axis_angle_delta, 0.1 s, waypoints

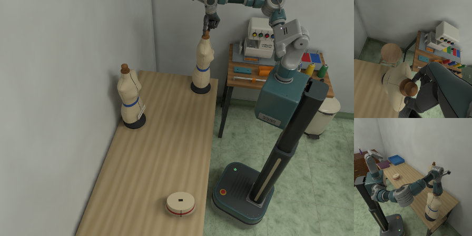R 561 -259 1240, 0 39 -92, 0 -92 -39, 23, tips 14 21 124, 14 73 125, 7 45 63, -10 42 56, -22 41 51. Base. Camera -2 988 2113, 33 -54 -78, -85 -52 0

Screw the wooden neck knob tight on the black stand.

position: 0.1 0.1 -0.1; rotation: 0.00 -0.02 1.00 30.5; gripper: 2.4; thumb: 0.0 -0.1 0.0; index: 0.0 0.0 0.0; middle: 0.0 -0.1 0.5; ring: 0.0 0.0 0.3; little: 0.0 -0.1 0.3
base: 0.0 0.0 0.0
